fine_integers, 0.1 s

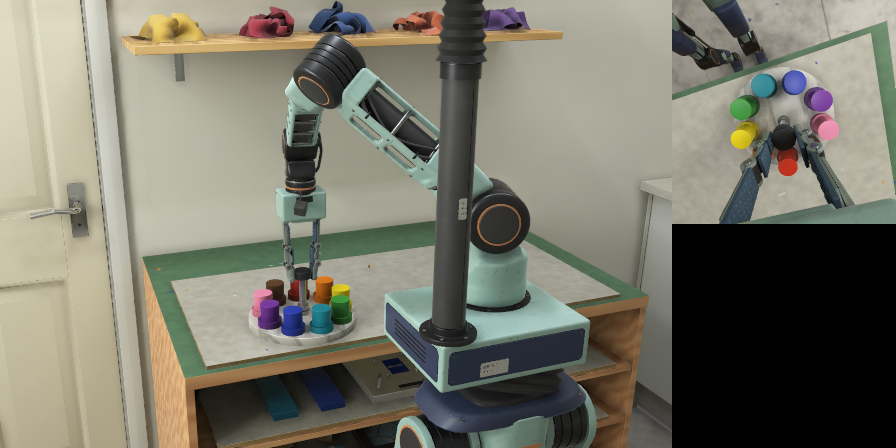R 440 208 989, 0 0 -100, 4 100 0, 37. Base. Camera -1020 667 1607, 89 -33 -32, -35 -94 0
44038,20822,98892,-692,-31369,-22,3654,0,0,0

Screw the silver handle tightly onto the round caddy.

44058,20727,99088,-693,-31388,91,3184,10,10,0
